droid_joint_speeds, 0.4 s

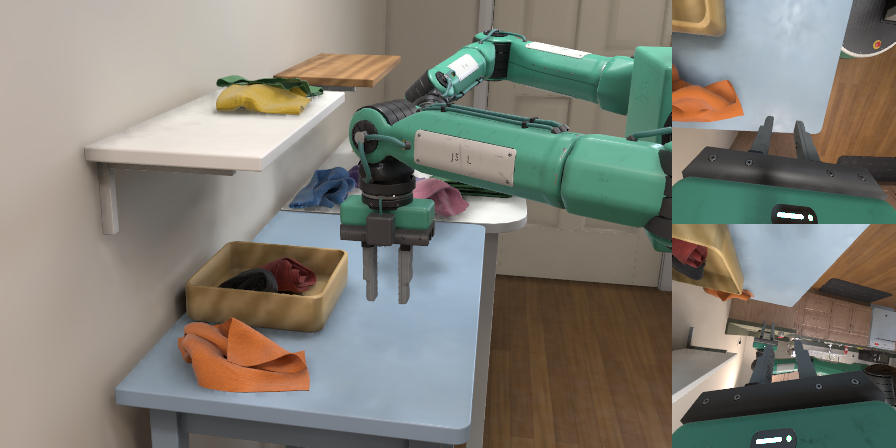R joints 98 37 -99 113 -41 27 -71, 492 68 1011, -11 90 -42, -92 -25 -31, 29. L joints 110 76 -106 108 97 -93 -64, 503 458 930, -4 -1 -100, -100 9 4, 31. Torso joints 535. Base. Camera 376 1408 1328, 19 -93 -31, -98 -21 1

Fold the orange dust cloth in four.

[-0.17, -0.07, -0.04, -0.01, 0.09, -0.19, 0.13, 0.73, -0.19, -0.04, -0.14, -0.17, -0.18, 0.43, -0.63, 0.72, 0.001, 0.000, 0.000, 0.000]
